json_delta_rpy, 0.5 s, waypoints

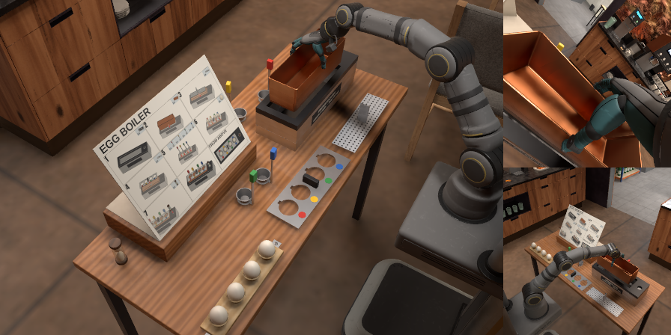R 636 -163 223, 0 0 -100, 100 -3 0, 81, tips 12 -12 102, 18 96 99, 4 96 101. Base. Camera 108 962 1180, 35 -54 -77, -84 -54 -1

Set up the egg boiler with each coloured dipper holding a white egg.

{"arm": {"position": {"x": 0.9, "y": -8.0, "z": -9.6}, "rotation": {"roll": -0.1, "pitch": -0.2, "yaw": -0.1}, "thumb": {"thumb_x": -0.9, "thumb_y": 18.2, "thumb_z": 3.1}, "index": {"index_x": -0.2, "index_y": -12.3, "index_z": 4.1}, "middle": {"middle_x": 0.7, "middle_y": -10.7, "middle_z": 1.8}}}
